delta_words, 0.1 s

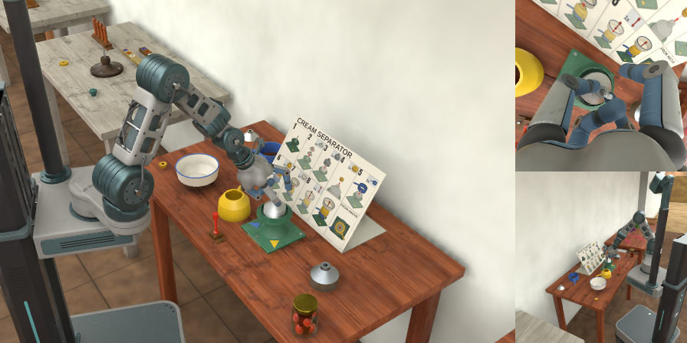R 44 1084 1406, 48 87 13, 37 -7 -93, 17, tips 0 -14 155, 52 0 157, 0 22 161, 23 0 98. Base. Camera 1216, 0 58 82, 100 0 0

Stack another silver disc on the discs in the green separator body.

R down 2 close 15t500506497i500500500m500489496r500500501
